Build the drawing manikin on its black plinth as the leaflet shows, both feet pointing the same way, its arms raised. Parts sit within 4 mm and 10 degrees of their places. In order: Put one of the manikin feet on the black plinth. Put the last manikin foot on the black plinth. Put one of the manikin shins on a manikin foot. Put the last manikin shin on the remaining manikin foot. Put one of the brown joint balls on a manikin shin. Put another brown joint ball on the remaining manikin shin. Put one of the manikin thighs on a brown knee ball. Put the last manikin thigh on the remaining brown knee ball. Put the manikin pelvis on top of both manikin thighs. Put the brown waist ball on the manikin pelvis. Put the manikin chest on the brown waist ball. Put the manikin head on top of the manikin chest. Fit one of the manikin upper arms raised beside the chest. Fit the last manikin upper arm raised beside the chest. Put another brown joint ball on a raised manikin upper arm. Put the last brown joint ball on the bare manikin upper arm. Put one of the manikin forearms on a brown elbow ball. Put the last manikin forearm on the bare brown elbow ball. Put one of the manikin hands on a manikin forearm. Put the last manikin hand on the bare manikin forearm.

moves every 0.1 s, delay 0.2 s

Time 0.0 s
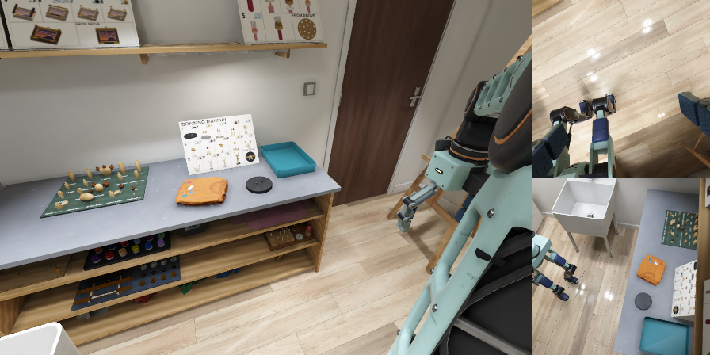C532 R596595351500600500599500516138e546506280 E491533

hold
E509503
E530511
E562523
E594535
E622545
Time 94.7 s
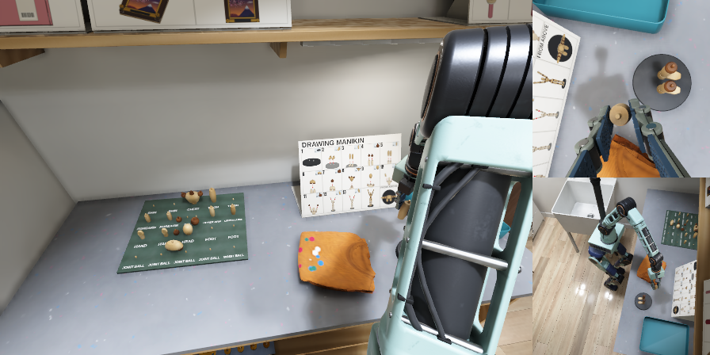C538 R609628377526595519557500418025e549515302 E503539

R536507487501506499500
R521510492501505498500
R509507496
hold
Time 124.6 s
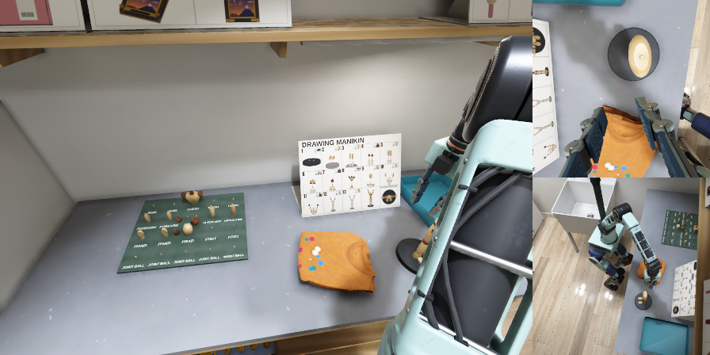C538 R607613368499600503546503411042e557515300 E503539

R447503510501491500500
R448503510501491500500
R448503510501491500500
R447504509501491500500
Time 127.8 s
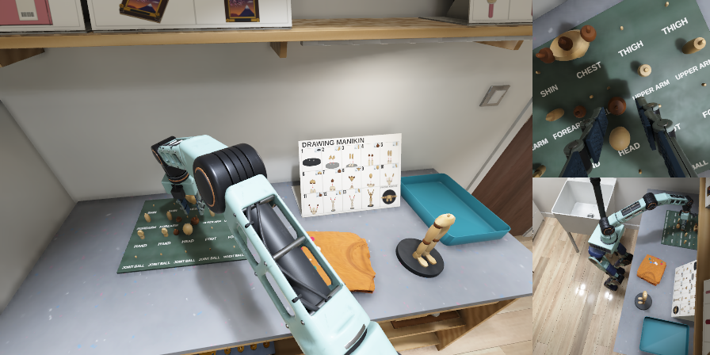C538 R432654398501599517600500494042e486557323 E503539

hold
hold
R501508500499500500500
R502516500
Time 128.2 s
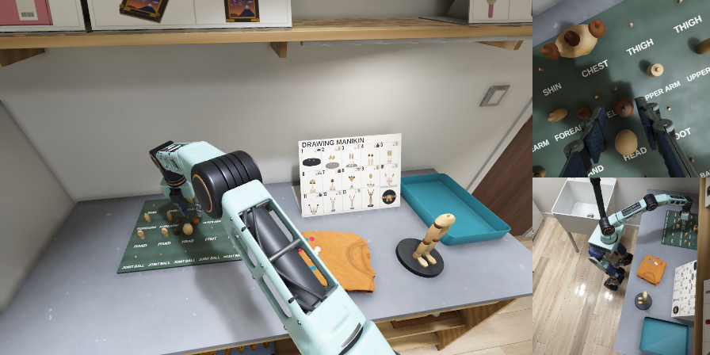C538 R431657399500598518600501496042e484559323 E503539

R502520500
R501519500
R500515500
R500510500
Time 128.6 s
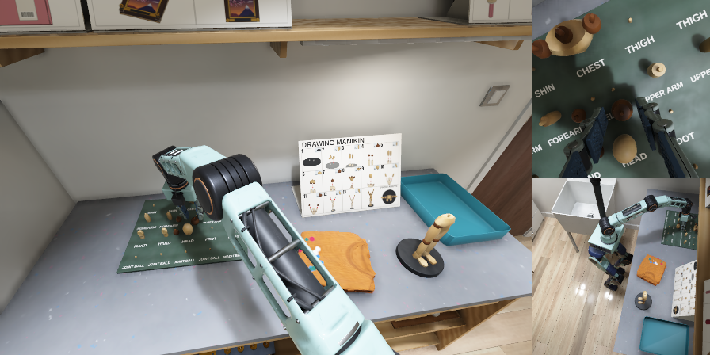C538 R431662399500599517600501496042e484562324 E503539

R500504500
hold
hold
R500500500500500500460
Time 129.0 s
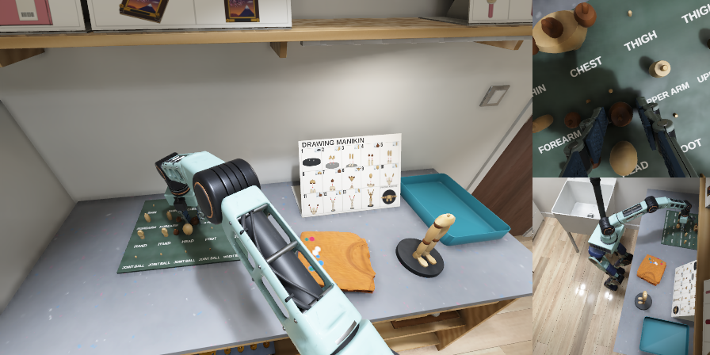C538 R431667399500599517600501496042e484565325 E503539

R500500500500500500460
R500500500500500500460
hold
hold
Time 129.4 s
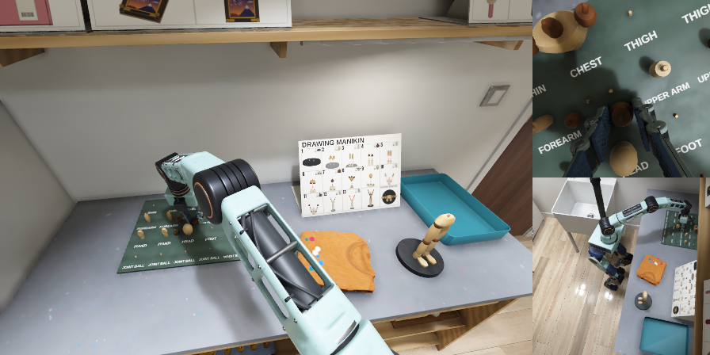C538 R431667399500599517600501496030e484565325 E503539

hold
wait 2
R501488500500501500500
R506477499500502500500
R522472496500504500500
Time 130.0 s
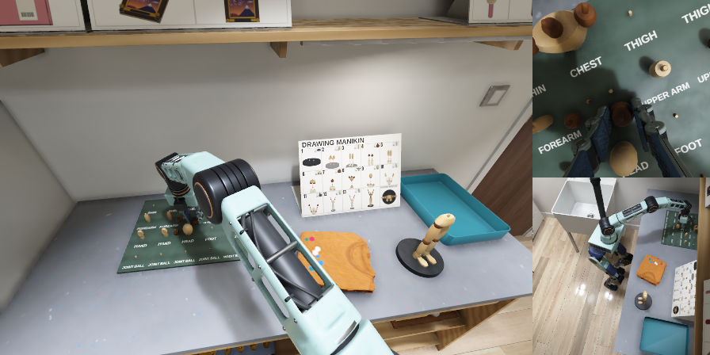C538 R431667399500599517600501496030e484565325 E503539

R539475494499505500500e526458496
R549478493499505500500
R552482492499505500500
R552485491499505500500
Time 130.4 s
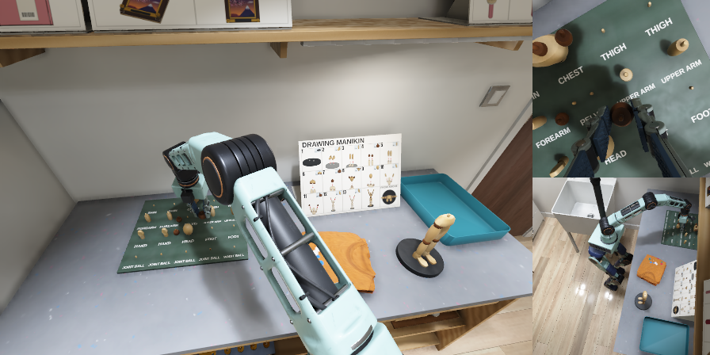C538 R443656397500599517599501490030e490551323 E503539

R552486492499505500500
R552486492499505499500
R552486491499505499500
R552486491499505499500
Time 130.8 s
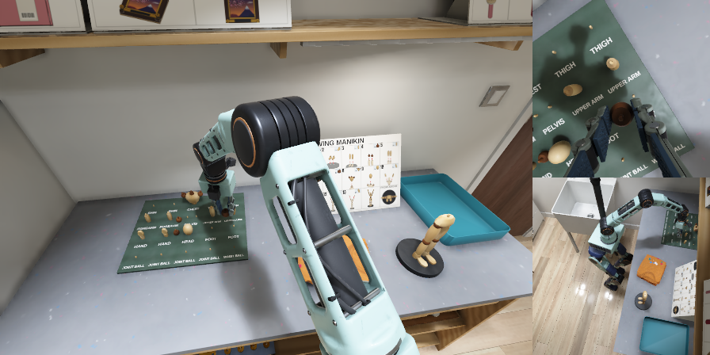C538 R466649394501599517598502482030e503535319 E503539

R553486492499506500500
R553486492499506500500
R552486492499505499500
R552486492499505499500
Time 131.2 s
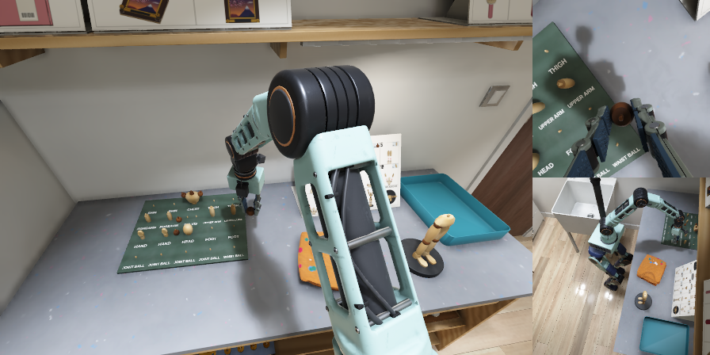C538 R489643390502599516597502474030e514525313 E503539

R552486491499506499500
R552486491500506500500
R551486492500505500500
R553486492499505499500
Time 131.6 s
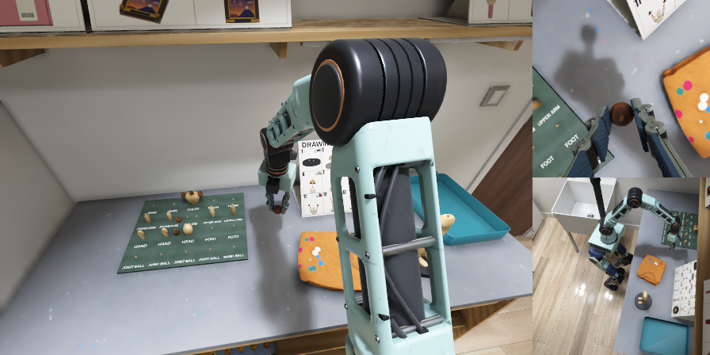C538 R511637387504599516594501467030e524517307 E503539

R553486492499505499500
R552487491500505500500
R553486492500506500500
R552486492500506499500
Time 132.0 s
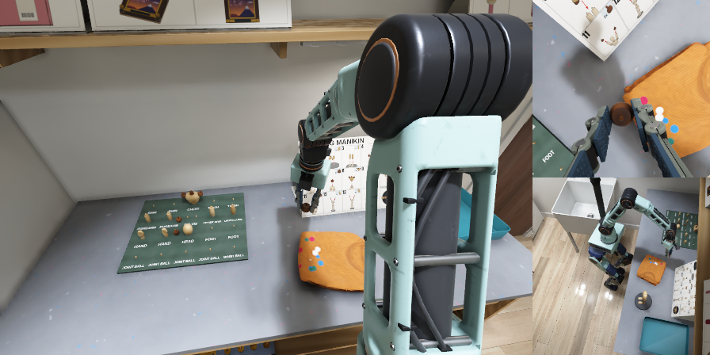C538 R534631383506599515592501460030e533513301 E503539

R552486492500505499500
R552486491500505499500
R552486492500505500500
R553486492500506500500
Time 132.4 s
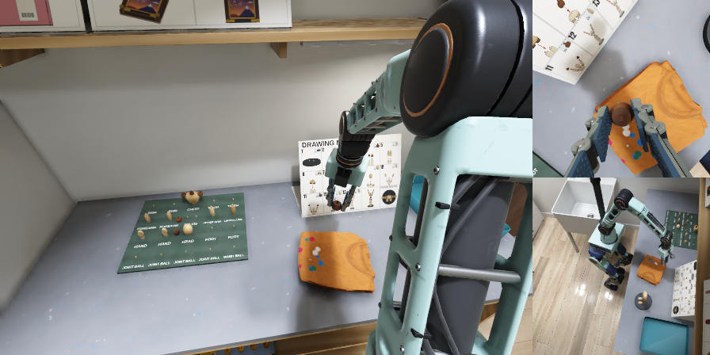C538 R557625380507599515588501453030e540510296 E503539

R553486492500506499500
R552486492500505499500
R552487492500505499500
R552487492500505500500
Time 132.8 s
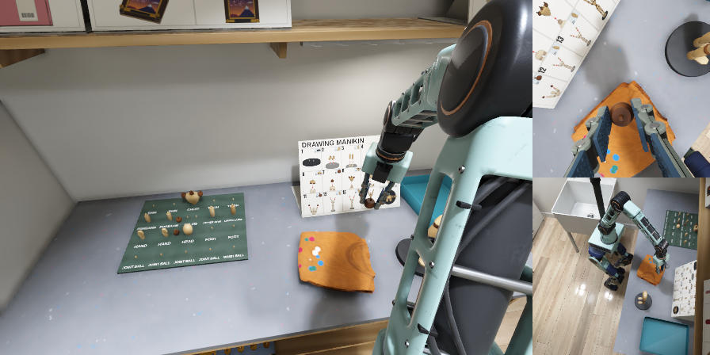C538 R580618377508599514584501445030e546509293 E503539

R552486492500505500500
R553487491500505499500
R553487492500505499500
R553490492500505499500
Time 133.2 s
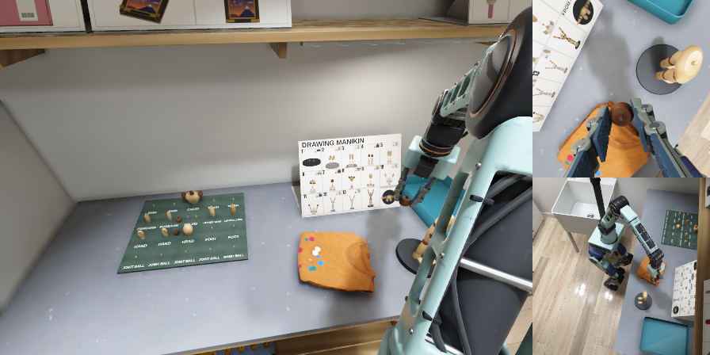C538 R603612373509599514580501439030e553511294 E503539

R550494492501505499500
R537501494501504499500
R522506497500503499500
R510506499
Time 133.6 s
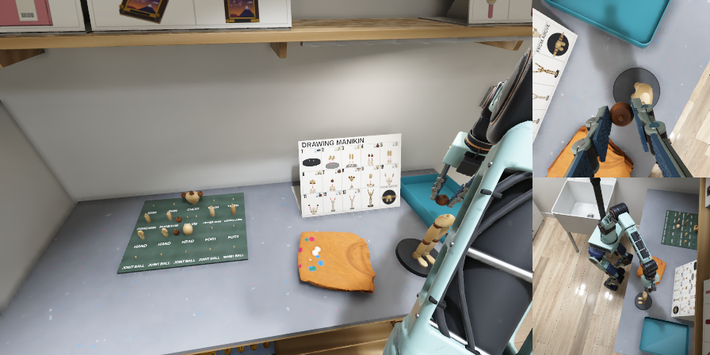C538 R625609370511598514575501434030e561514296 E503539

hold
hold
hold
R499502495
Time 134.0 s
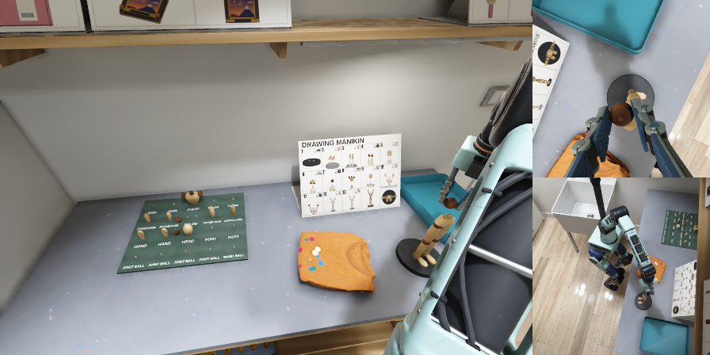C538 R629611369512598513574500432030e564516298 E503539

R498504490
R499504489500501500500
R499504491
R500503495
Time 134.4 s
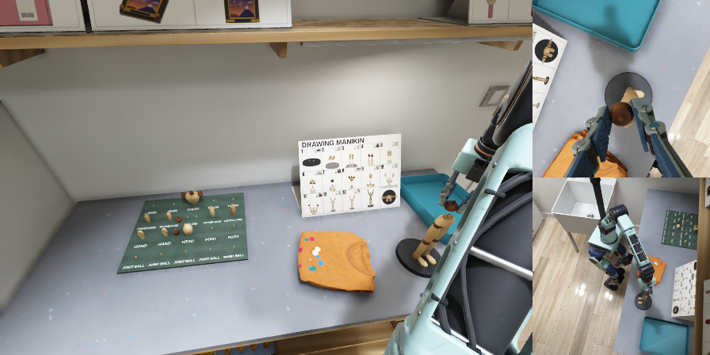C538 R628612366512598513574500432030e563515297 E503539

R500503498
R500504500
R500506500
R500506500
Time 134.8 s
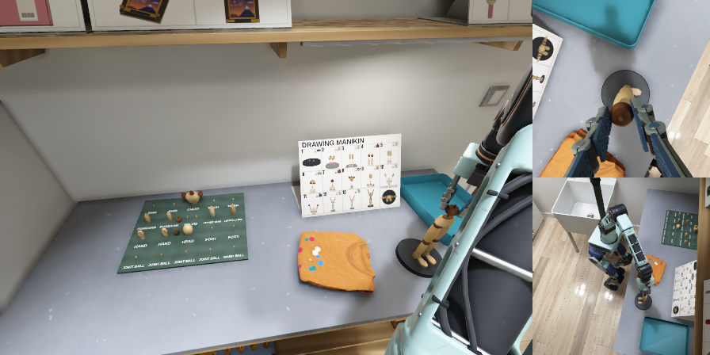C538 R628613364512598513573500432030e563514295 E503539

R500506500
R500506500
R500505500
R499503500
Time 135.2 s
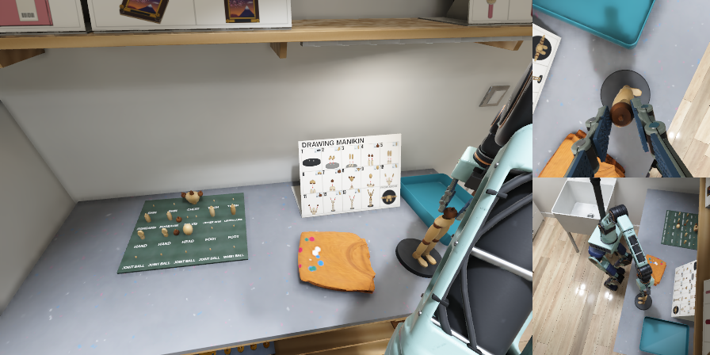C538 R628616364512598513573500432030e563515296 E503539

hold
R500501500
hold
hold
